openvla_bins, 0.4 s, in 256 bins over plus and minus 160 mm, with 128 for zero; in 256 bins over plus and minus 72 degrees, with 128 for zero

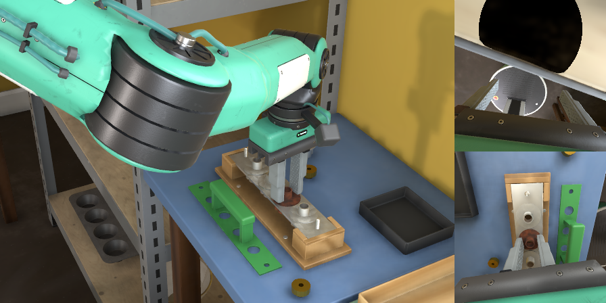R 87 54 1035, 0 84 55, -81 32 -49, 25. L -255 -145 1151, -1 84 55, 62 43 -65, 110. Base. Camera 666, 0 -84 -55

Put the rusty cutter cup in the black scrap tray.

128 123 125 128 128 128 20 128 128 128 128 128 128 255 128 128 128
